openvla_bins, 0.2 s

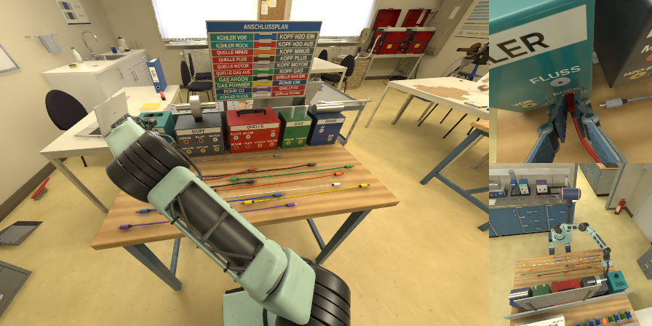R -394 -45 789, -9 25 97, 99 -8 11, 14. Base. Head -9 41. Camera 546, 0 -75 -66

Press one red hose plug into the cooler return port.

128 128 128 128 128 127 0 128 128 128 128 128
